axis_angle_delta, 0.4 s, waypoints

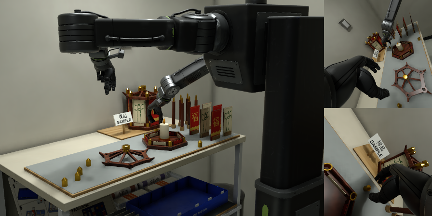R 649 -60 78, 5 -20 -98, 97 26 0, 34, tips 13 16 105, 20 62 105, 5 62 105, -8 34 55, -18 33 50. L 450 276 285, 0 -1 -100, -76 65 0, 54, tips 12 -6 105, 20 -72 105, 5 -73 105, -8 -34 55, -18 -33 50. Base. Camera -704 883 507, 79 -57 -22, -58 -81 0

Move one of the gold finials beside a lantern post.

right position: 0.9 -0.7 -5.1; gripper: 3.4; thumb: 0.0 0.0 0.0; ring: 0.0 0.0 0.1; little: 0.0 -0.1 0.0
left position: 0.0 0.0 0.0; gripper: 5.5; thumb: 0.0 0.1 0.0; index: 0.0 0.0 0.0; middle: 0.0 -0.1 0.0; ring: 0.0 0.0 -0.1; little: 0.0 0.0 0.1
base: 0.0 0.0 0.0
